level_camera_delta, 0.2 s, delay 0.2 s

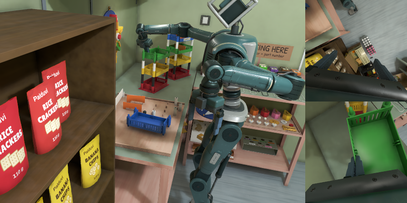R -5 489 1916, 28 87 41, 85 -1 -53, 2. L 218 466 831, -1 100 0, 64 1 -77, 110. Base. Camera 1580, 3 42 91, 100 -7 0

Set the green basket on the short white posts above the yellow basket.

R501502500500500500498 L500500500 B500500500
